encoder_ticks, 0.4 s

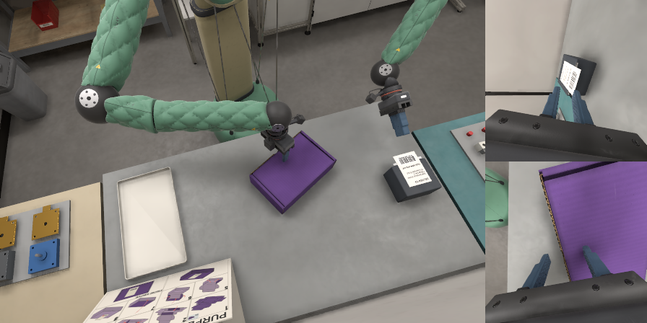R joints 58 52 -79 112 63 -81 -40, 690 -240 933, 7 1 -100, 98 16 7, 63. L joints 85 39 -123 103 -15 -46 27, 881 128 979, 88 -29 -37, -36 11 -93, 24. Torso joints 853. Base. Camera 1020 -512 1802, -39 16 -91, 53 84 -8
2703,2641,1154,3318,2760,1127,1597,63,3019,2493,652,3220,1879,1521,2352,24,853,0,0,2048

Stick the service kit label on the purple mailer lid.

2728,2661,1186,3309,2830,1120,1554,23,2922,2462,699,3124,1690,1485,2449,24,853,0,0,2048
